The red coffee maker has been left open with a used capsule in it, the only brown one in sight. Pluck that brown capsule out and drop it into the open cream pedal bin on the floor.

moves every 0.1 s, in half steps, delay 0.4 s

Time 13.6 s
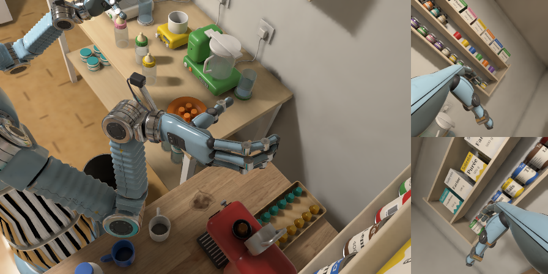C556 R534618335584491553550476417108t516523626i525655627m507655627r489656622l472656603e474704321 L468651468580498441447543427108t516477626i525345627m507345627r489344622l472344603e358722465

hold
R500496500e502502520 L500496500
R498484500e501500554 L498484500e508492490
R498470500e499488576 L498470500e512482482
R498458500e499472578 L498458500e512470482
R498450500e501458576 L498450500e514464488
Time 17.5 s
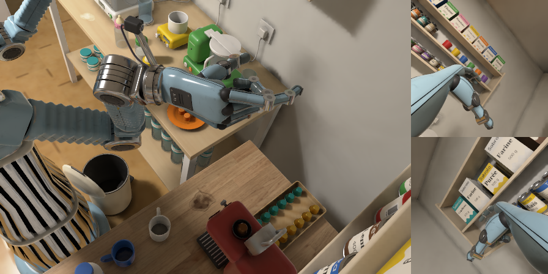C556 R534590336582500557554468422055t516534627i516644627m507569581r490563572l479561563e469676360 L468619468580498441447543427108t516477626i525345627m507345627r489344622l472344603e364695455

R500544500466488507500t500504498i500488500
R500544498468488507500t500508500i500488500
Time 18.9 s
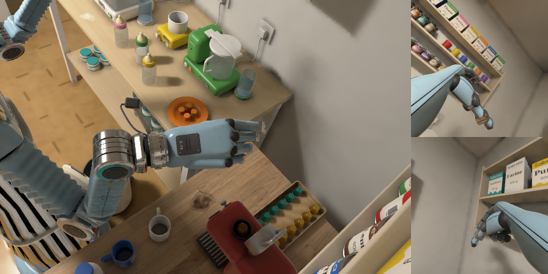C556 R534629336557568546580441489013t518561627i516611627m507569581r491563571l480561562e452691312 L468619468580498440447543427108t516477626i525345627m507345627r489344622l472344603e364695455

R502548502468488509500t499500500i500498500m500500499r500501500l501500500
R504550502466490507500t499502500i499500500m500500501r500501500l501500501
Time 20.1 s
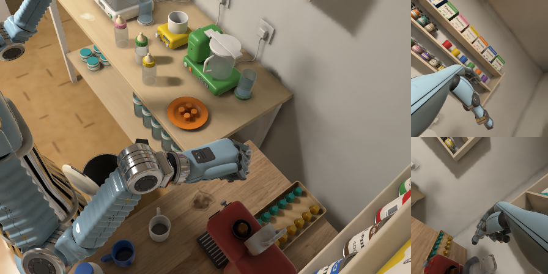C556 R536665334534594490584474547009t517565627i516612627m506569581r491563572l479561563e444682290 L468619468580498441447543427108t516477626i525345627m507345627r489344622l472344603e364695455

R516562482474490506500
R514548482482494506500
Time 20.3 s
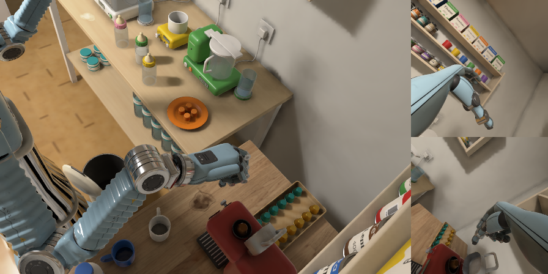C556 R537672333532593480583483554009t517565627i516612627m506569581r491563572l479561563e444680287 L468619468580498441447543427108t516477626i525345627m507345627r489344622l472344603e364695455

R506522490
hold
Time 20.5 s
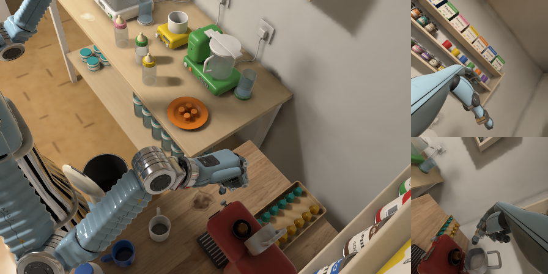C556 R539679331530590469581493558009t517565627i516612627m506569581r491563572l479561563e444679286 L468619468580498441447543427108t516477626i525345627m507345627r489344622l472344603e365695455

hold
hold
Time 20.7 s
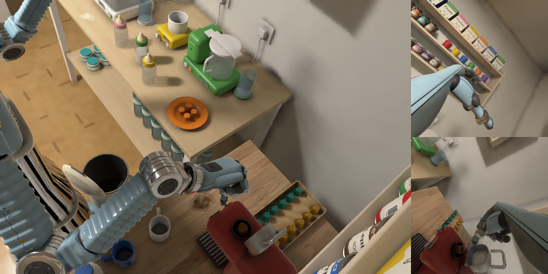C556 R540685328528589463580500561009t517565627i516612627m506569581r491563572l479561563e444679286 L468619468580498441447543427108t516477626i525345627m507345627r489344622l472344603e365695455

R500500500
hold
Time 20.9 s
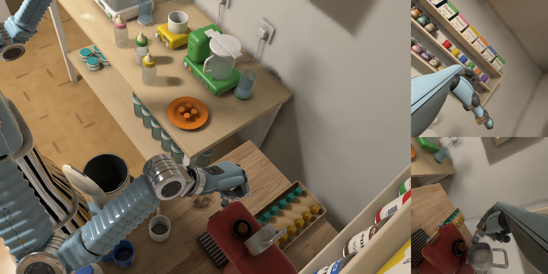C556 R541686328528588463579500561009t517565627i516612627m506569581r491563572l479561563e444679286 L468619468580498441447543427108t516477626i525345627m507345627r489344622l472344603e365695455

hold
hold
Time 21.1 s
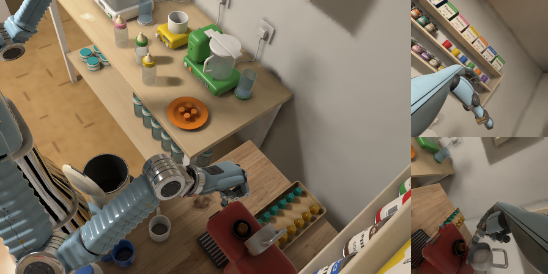C556 R541686328528588463579500561009t517565627i516612627m506569581r491563572l479561563e444679286 L468619468580498441447543427108t516477626i525345627m507345627r489344622l472344603e365695455

R516520482
R535544465
R543562459
R543568461
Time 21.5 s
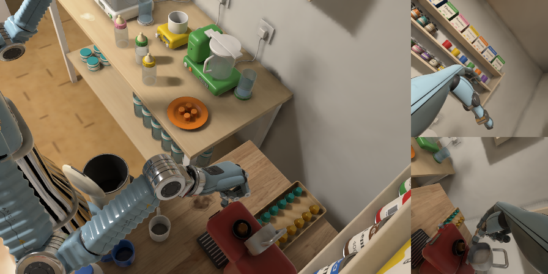C556 R541686328528588463579500561009t517565627i516612627m506569581r491563572l479561563e444679286 L468619468580498441447543427108t516477626i525345627m507345627r489344622l472344603e365695455

R530562471
R516552482
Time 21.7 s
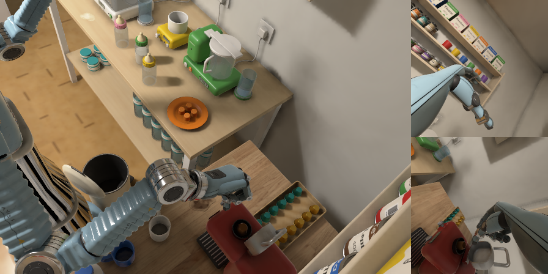C556 R544690324528588463580500561009t517565627i516612627m506569581r491563572l479561563e443679286 L468619468580498441447543427108t516477626i525345627m507345627r489344622l472344603e365695455

R506538492
R502526496
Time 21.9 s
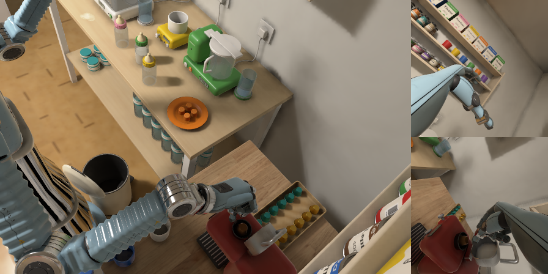C556 R549698320528589463579500561009t517565627i516612627m506569581r491563572l479561563e443680286 L468619468580498441447543427108t516477626i525345627m507345627r489344622l472344603e365695455

hold
R498504500
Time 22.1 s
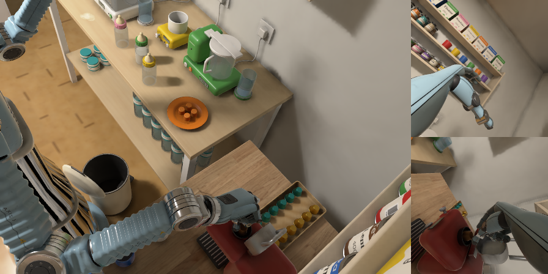C556 R551704318528589463579500561009t517565627i516612627m506569581r491563572l479561563e442681287 L468619468580498441447543427108t516477626i525345627m507345627r489344622l472344603e365695455

hold
hold
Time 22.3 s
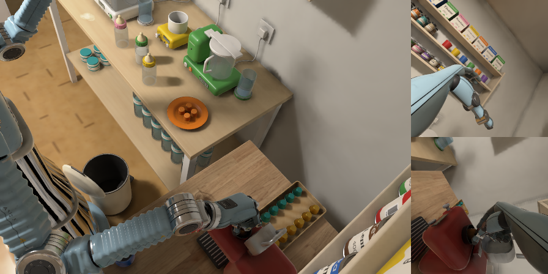C556 R552707317528588463579500561009t517565627i516612627m506569581r491563572l479561563e442682288 L468619468580498441447543427108t516477626i525345627m507345627r489344622l472344603e365695455

hold
hold
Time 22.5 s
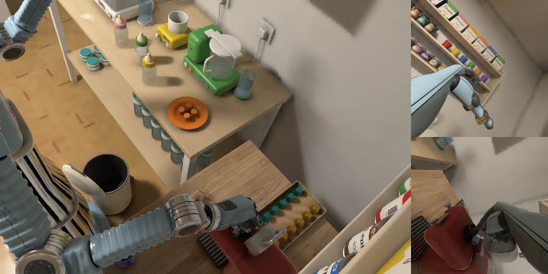C556 R552708317528588463580500561009t517565627i516612627m506569581r491563572l479561563e441683288 L468619468580498441447543427108t516477626i525345627m507345627r489344622l472344603e365695455

Rt500503499i500495500
hold
Rt500504501i500495500
Rt499504500i500495500m500500501
Rt499505500i500495500
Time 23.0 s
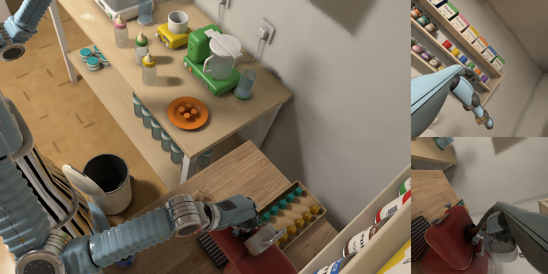C556 R552708317528588463580500561009t517565627i516612627m506569581r491563572l479561563e441683288 L468619468580498441447543427108t516477626i525345627m507345627r489344622l472344603e365695455

Rt499504501i500499500
Rt499504499i501497499m501500498r499500498l501500498
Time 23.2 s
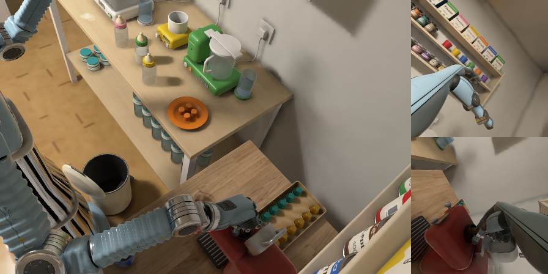C556 R552708317528588463579500561006t517567626i516609627m506569581r491563572l479561563e441683288 L468619468580498441447543427108t516477626i525345627m507345627r489344622l472344603e365695455

Rt499505498i501493498m501499496r499499496l501500496
Rt499503498
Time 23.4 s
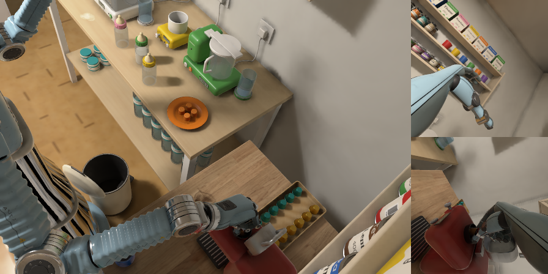C556 R552708317528588463579500561003t517568627i516608628m506569581r491563572l479561563e441683288 L468619468580498441447543427108t516477626i525345627m507345627r489344622l472344603e365695455

Rt499502499i500496499r500500496l501500496
Rm500499496r500500496l501500497
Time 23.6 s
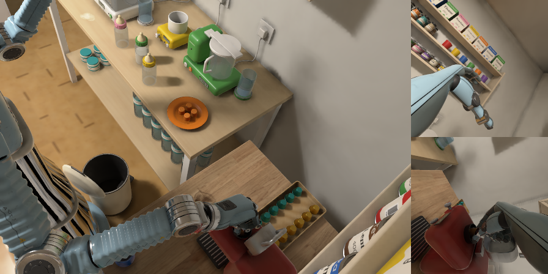C556 R552708317528588463579500561001t517571628i516609628m506568582r491563572l480561563e441683288 L468619468580498441447543427108t516477626i525345627m507345627r489344622l472344603e365695455

Rr500500496l501500497
Ri501497500r500500496l500500497
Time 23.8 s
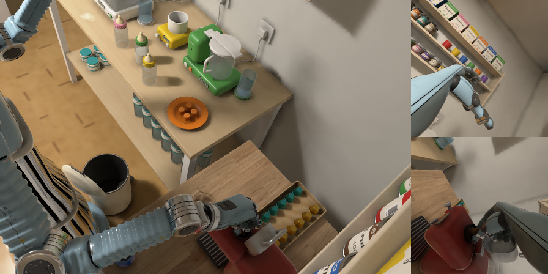C556 R552708317528588463579500561002t517570627i516607627m507569581r490563569l479561560e441683288 L468619468580498441447543427108t516477626i525345627m507345627r489344622l472344603e365695455

R498484502
R496460506t499504501m501499496r499501497l500501498
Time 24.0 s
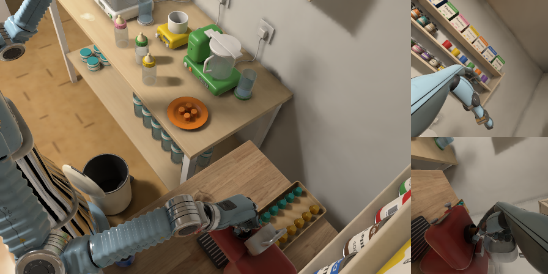C556 R552708317528588463579500561002t517569627i516607627m507568581r491562567l479561558e441683288 L468619468580498441447543427108t516477626i525345627m507345627r489344622l472344603e365695455

R486442520500496500500
R467436539500490500500
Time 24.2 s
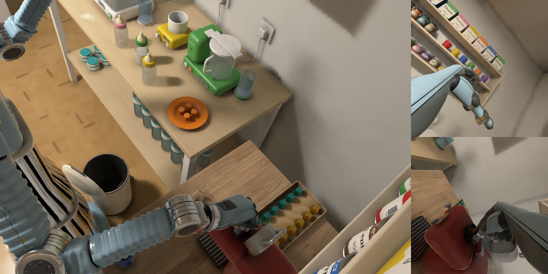C556 R552708317528588463579500561002t517569627i516607627m507568580r491562565l479561556e441683288 L468619468580498441447543427108t516477626i525345627m507345627r489344622l472344603e365695455

R451450559500484500500i501494499m501499496r500502498l501500499
R441476575500480500500t497502499m501499496e488506500
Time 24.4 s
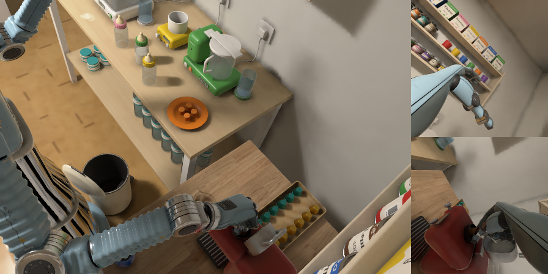C556 R551705318528588463579500561002t517569627i517607627m506568580r491562563l479561555e442681287 L468619468580498441447543427108t516477626i525345627m507345627r489344622l472344603e365695455

R437496583500478502500t497503499i501492499r500501498l501500498e486514506
R435506583500474502500m501499495r499501498l500500498e486514504
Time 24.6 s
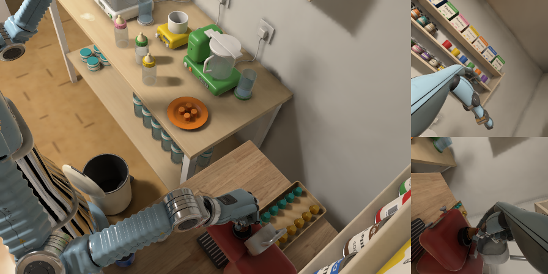C556 R549698321530588464578500563000t519571628i517608627m506565580r490563562l478562554e443679285 L468619468580498441447543427108t516477626i525345627m507345627r489344622l472344603e365695455

R435510583500472502500t497505499r499501498
R435512583500470502500r499501498l500500498
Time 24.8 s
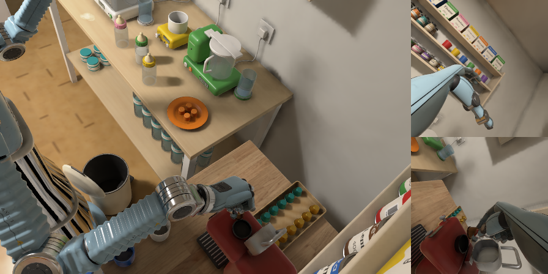C556 R544693328532588465574499568000t519571628i517608627m506564581r490563561l479562554e441680285 L468619468580498441447543427108t516477626i525345627m507345627r489344622l472344603e365695455

R435512583500470502500
R435512585502470502500t498506498
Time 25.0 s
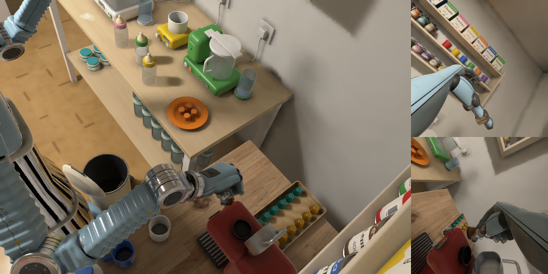C556 R537693337535588468568500574000t519571628i517608627m506563581r491564560l479562553e440682286 L468619468580498441447543427108t516477626i525345627m507345627r489344622l472344603e364695455

R435512585502470502500
R435512583502468502500e504512516
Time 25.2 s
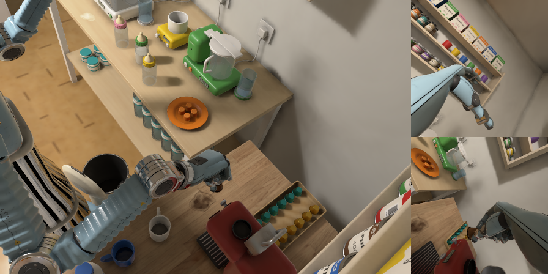C556 R530695347538588472559500581000t518570629i517607627m506563581r490564559l478562552e439682286 L468619468580498441447543427108t516477626i525345627m507345627r489344622l472344603e365695455

R435514583502468502500
R437514583500468502500m502500494
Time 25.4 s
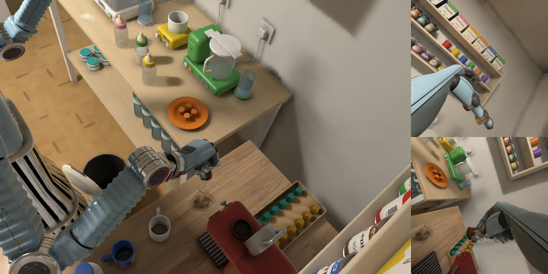C556 R523696356541588476550501587000t518570629i517607627m506563580r490564558l478562551e438683287 L468619468580498441447543427108t516477626i525345627m507345627r489344622l472344603e365695455

R437512583500468500500
R437514583502470502500
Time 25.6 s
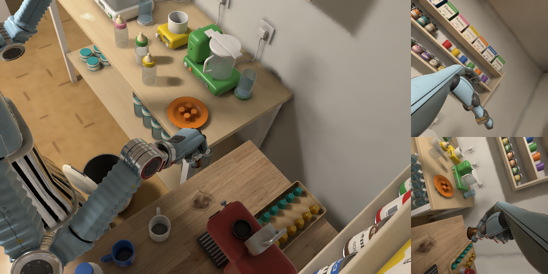C556 R516697365543588481540501592000t518571628i517607628m506562580r490564558l478562551e439685288 L468619468580498441447543427108t516477626i525345627m507345627r489344622l472344603e365695455

R437516581502470502500e513516536
R437520579500470502500e513518536
